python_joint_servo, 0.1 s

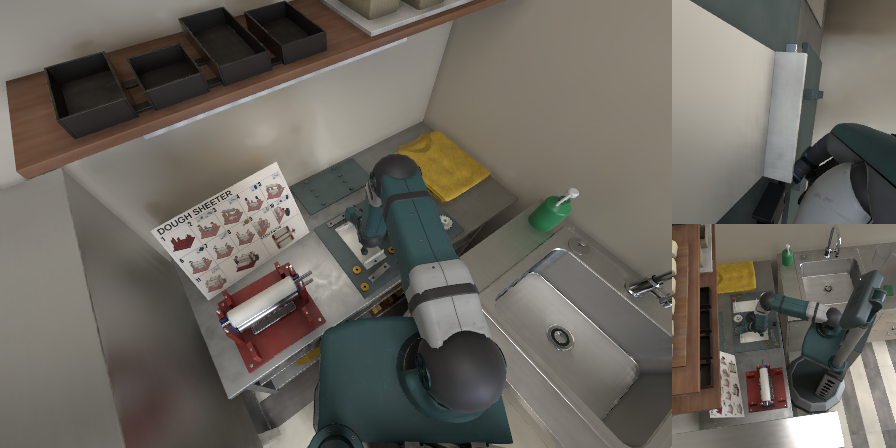R joints -10 83 93 -54 -63, 648 79 25, 62 -43 -65, 57 82 0, 28, tips 15 17 124, 15 77 126, 6 43 73. Torso joints 884. Base. Camera 9 174 971, 53 1 -85, 1 -100 0
arm.servo_j([-0.172, 1.442, 1.615, -0.936, -1.093])
arm.gripper.move(0.028)
arm.move_thumb(0.015, 0.017, 0.124)
arm.move_index(0.015, 0.077, 0.126)
arm.move_middle(0.006, 0.043, 0.073)
torso.move(0.884)
base.move(0.000, 0.000, 0.000)

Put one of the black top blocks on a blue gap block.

arm.servo_j([-0.175, 1.415, 1.650, -0.944, -1.091])
arm.move_middle(0.006, 0.043, 0.074)
